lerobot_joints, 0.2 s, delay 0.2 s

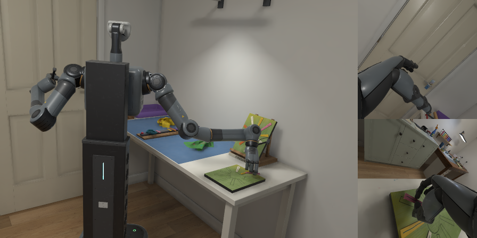R joints -19 33 65 65 -3 -105 112, -78 -746 38, 0 0 -100, -99 14 0, 1, tips 17 33 108, 25 55 109, 6 45 63, -14 43 56. L joints -51 15 46 141 -95 22 -134, 365 422 381, 91 -40 -12, -41 -90 -11, 96, tips 17 13 122, 29 -106 123, 6 -107 125, -18 -107 121. Torso joints 682. Camera -1472 -352 683, 96 0 -27, 3 -100 8
{"right_j1.pos": -19.4, "right_j2.pos": 33.0, "right_j3.pos": 64.5, "right_j4.pos": 65.5, "right_j5.pos": -3.2, "right_j6.pos": -104.8, "right_j7.pos": 112.1, "right_grip.pos": 1, "right_thumb_x.pos": 17.0, "right_thumb_y.pos": 32.7, "right_thumb_z.pos": 107.7, "right_index_x.pos": 24.7, "right_index_y.pos": 55.5, "right_index_z.pos": 109.3, "right_middle_x.pos": 5.6, "right_middle_y.pos": 44.9, "right_middle_z.pos": 63.3, "right_ring_x.pos": -13.6, "right_ring_y.pos": 42.8, "right_ring_z.pos": 56.1, "left_j1.pos": -50.7, "left_j2.pos": 15.2, "left_j3.pos": 46.3, "left_j4.pos": 140.9, "left_j5.pos": -94.6, "left_j6.pos": 22.0, "left_j7.pos": -133.7, "left_grip.pos": 100, "left_thumb_x.pos": 16.8, "left_thumb_y.pos": 12.6, "left_thumb_z.pos": 122.0, "left_index_x.pos": 29.1, "left_index_y.pos": -105.9, "left_index_z.pos": 123.5, "left_middle_x.pos": 5.6, "left_middle_y.pos": -106.9, "left_middle_z.pos": 124.6, "left_ring_x.pos": -18.0, "left_ring_y.pos": -107.0, "left_ring_z.pos": 121.0, "t1.pos": 681.7}

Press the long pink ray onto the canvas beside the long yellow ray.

{"right_j1.pos": -18.5, "right_j2.pos": 33.0, "right_j3.pos": 63.7, "right_j4.pos": 62.6, "right_j5.pos": -3.3, "right_j6.pos": -102.3, "right_j7.pos": 113.2, "right_grip.pos": 0, "right_thumb_x.pos": 18.1, "right_thumb_y.pos": 39.8, "right_thumb_z.pos": 104.6, "right_index_x.pos": 24.8, "right_index_y.pos": 49.1, "right_index_z.pos": 105.9, "right_middle_x.pos": 5.6, "right_middle_y.pos": 45.0, "right_middle_z.pos": 63.2, "right_ring_x.pos": -13.4, "right_ring_y.pos": 42.5, "right_ring_z.pos": 56.4, "left_j1.pos": -50.7, "left_j2.pos": 15.2, "left_j3.pos": 46.3, "left_j4.pos": 140.8, "left_j5.pos": -94.6, "left_j6.pos": 22.0, "left_j7.pos": -133.8, "left_grip.pos": 100, "left_thumb_x.pos": 16.8, "left_thumb_y.pos": 12.6, "left_thumb_z.pos": 122.0, "left_index_x.pos": 29.1, "left_index_y.pos": -105.9, "left_index_z.pos": 123.5, "left_middle_x.pos": 5.6, "left_middle_y.pos": -106.9, "left_middle_z.pos": 124.6, "left_ring_x.pos": -18.0, "left_ring_y.pos": -107.0, "left_ring_z.pos": 121.0, "t1.pos": 681.7}
